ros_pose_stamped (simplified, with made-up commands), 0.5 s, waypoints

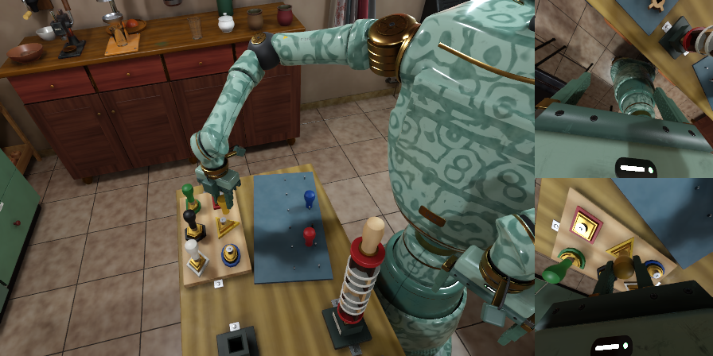R 433 -431 124, 0 0 -100, -35 94 0, 32. L 282 157 220, 4 0 -100, 0 -100 0, 110. Base. Camera 687 140 810, -42 -58 -70, -78 63 -6
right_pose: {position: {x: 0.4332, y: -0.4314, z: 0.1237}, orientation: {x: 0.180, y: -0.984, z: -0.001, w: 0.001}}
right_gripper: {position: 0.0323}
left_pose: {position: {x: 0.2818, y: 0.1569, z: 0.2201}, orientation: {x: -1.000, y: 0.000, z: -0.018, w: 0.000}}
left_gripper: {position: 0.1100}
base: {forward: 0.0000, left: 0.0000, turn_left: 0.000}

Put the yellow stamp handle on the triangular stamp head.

right_pose: {position: {x: 0.4489, y: -0.4303, z: 0.1104}, orientation: {x: 0.189, y: -0.982, z: 0.000, w: 0.003}}
right_gripper: {position: 0.0002}
left_pose: {position: {x: 0.2817, y: 0.1569, z: 0.2200}, orientation: {x: -1.000, y: 0.000, z: -0.018, w: 0.000}}
base: {forward: 0.0000, left: 0.0001, turn_left: 0.000}
